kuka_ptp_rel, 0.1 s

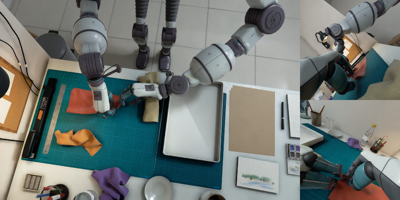R joints 29 15 -16 102 15 -74 21, 687 -127 46, -3 16 -99, 100 4 -2, 1, tips 21 47 153, 30 67 154, 6 69 154. L joints 50 36 -67 89 -39 20 66, 647 -56 48, 38 -57 -72, -5 77 -64, 26, tips 21 -35 153, 30 -81 155, 6 -81 155. Torso joints 529. Base. Camera 924 78 1038, -29 -3 -96, -14 99 1

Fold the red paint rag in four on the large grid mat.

R: PTP_REL {A1 0.36, A2 -0.04, A3 0.89, A4 -0.48, A5 1.94, A6 -0.52, A7 -0.06}
R: GRIP(0.0)
L: GRIP(26.3)
